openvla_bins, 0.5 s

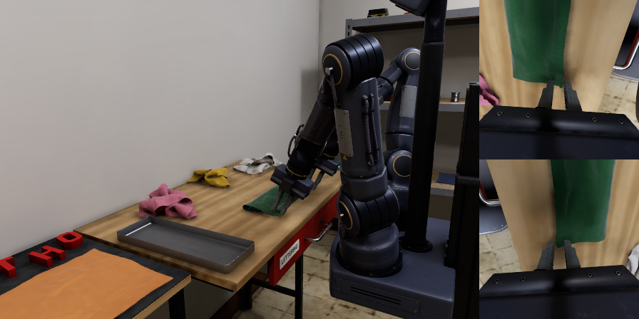R 253 88 1263, -32 85 42, -80 -49 36, 18. L 118 144 1055, -33 85 42, 79 49 -37, 18. Base. Camera 1219, -3 -97 -24

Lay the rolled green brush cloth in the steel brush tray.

128 98 133 111 160 123 78 129 99 136 116 133 108 107 128 128 128
